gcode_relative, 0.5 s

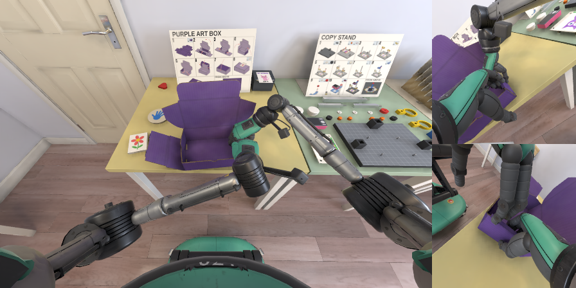R 493 -99 786, 0 0 -100, -17 99 0, 5, tips 15 39 122, 22 59 124, 4 60 124, -12 59 120, -28 59 109. L 393 -104 847, 17 -4 -99, -97 15 -17, 80, tips 15 1 124, 21 -94 125, 5 -94 125, -12 -95 122, -27 -94 107. Base. Head 0 45. Camera 138 0 1279, 61 0 -80, 0 -100 0

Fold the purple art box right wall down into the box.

T1 G91 G1 X-0.8 Y-0.7 Z0.0 A0.0 B0.0 C0.0 S0.0
T1 M100 (thumb) 0.6 2.1 0.0
T1 M100 (index) -0.4 -4.4 -1.1
T1 M100 (middle) -0.2 -3.3 -0.3
T1 M100 (little) -0.1 -2.6 0.0
T2 G91 G1 X0.0 Y0.0 Z0.0 A0.0 B0.0 C0.0 S79.5
